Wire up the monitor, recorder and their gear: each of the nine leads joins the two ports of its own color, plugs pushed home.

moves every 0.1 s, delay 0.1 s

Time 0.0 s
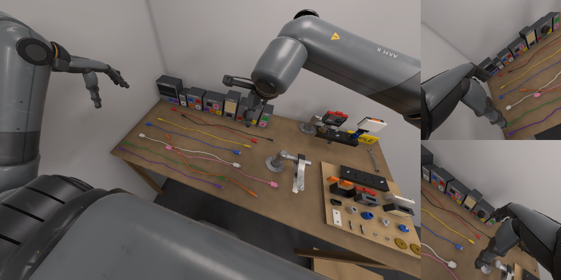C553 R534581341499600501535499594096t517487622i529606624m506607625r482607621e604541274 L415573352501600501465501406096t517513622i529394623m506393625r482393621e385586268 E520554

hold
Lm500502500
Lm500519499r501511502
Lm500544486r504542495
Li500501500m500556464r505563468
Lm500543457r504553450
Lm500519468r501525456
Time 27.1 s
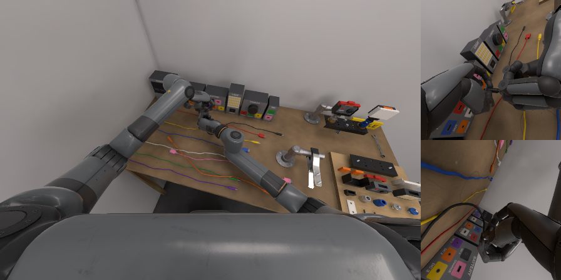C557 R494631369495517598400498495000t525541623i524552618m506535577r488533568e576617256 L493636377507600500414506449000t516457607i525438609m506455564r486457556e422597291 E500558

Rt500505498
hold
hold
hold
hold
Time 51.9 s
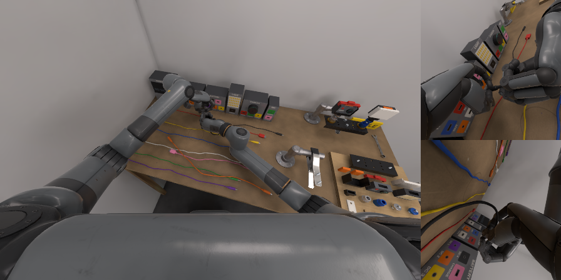C557 R495631369483515597401499483000t528545621i524556621m506535577r488533568e578616257 L493636377507600500414506449000t517456606i525437609m506455564r486457556e422597291 E500558

R500498500 Lt500501500i500499500
L500499500t500502500i500498500
R500499500 L500498500t500502500i500498500
R500499500 L500497501t500503500i500497500
L499492503t501513501i501493500m500501504r500501503
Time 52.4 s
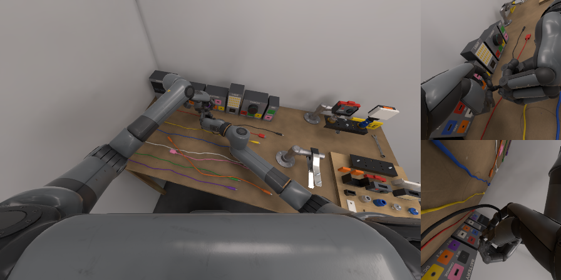C557 R495631369483515597401499483000t528545622i524555621m506535577r488533568e579616257 L493635376507600500414506449000t516458606i526435609m506455564r486457556e422597291 E500558

L495485504t500518502i501491500m500501507r500501505
L481477503t500516502i500494500m500502507r500501505
L464473501i500499500m500500506r500501506
L452474502500501500500t501504499i500502499m500500504r500501505
R500499500 L449478504i500503500m500499503r500501504
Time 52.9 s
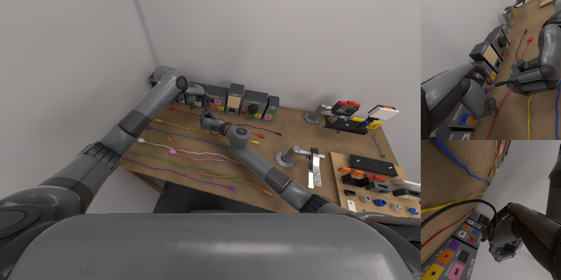C557 R495630369483515597401498483000t527542623i524553620m506535577r488533568e579615257 L484626378506600501414506449018t517477609i526427609m506457571r487459562e417594291 E500558

R500498503499503500500 L455483507i500502500m500500502
R500495507499507500500 L465488508r500500501
R500491513499514500500 L480493506
R500489518498519500500e493497518 L491497503
R502496524498520500500e484499518
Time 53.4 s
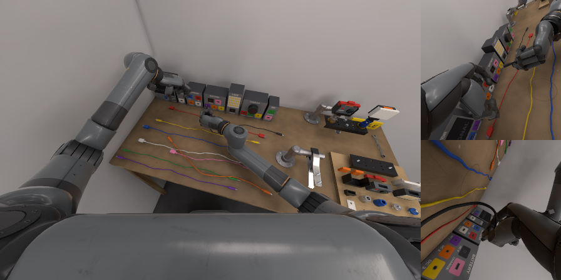C557 R495628373494516598400498494000t527542623i524553620m506535577r488533568e578615260 L463618381507600501414506450018t518478607i526429609m506456575r487460566e408589290 E500558

R504505528499518500500t499507497e471505511
R504513525500512500500e468507504
R504518518500505500500e476505501 L500501500
R503515510499502500500e488502501
R502509504e497500502
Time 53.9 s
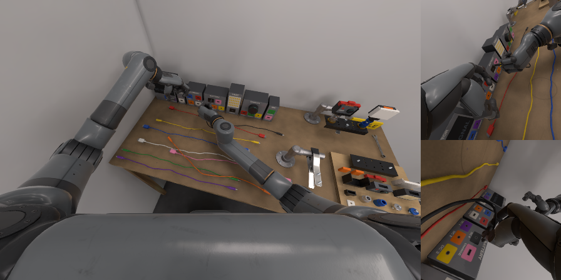C557 R498632385520518596402498521000t527542622i524553620m506535577r488533568e566616265 L463618382506600500414506450018t518478607i526430609m506456575r487460566e408589290 E500558

R501503501
hold
hold
hold
hold
